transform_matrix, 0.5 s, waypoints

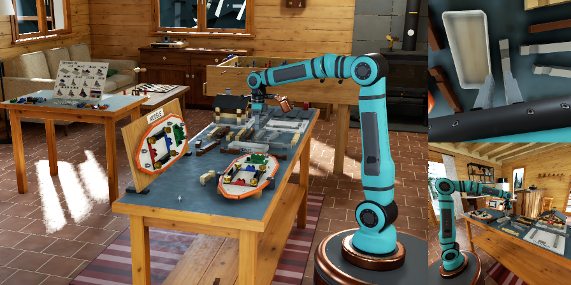R 480 -463 101, 0 1 -100, -30 -95 -1, 20. Base. Camera 965 1904 735, -11 -95 -28, -99 12 0
matrix: 0.953 -0.302 0.004 0.480 -0.302 -0.953 0.010 -0.463 0.001 -0.010 -1.000 0.101; gripper: 0.020
base: 0.000 0.000 0.000

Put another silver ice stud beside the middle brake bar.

matrix: 0.756 -0.654 0.001 0.472 -0.654 -0.756 -0.001 -0.685 0.001 0.000 -1.000 0.099
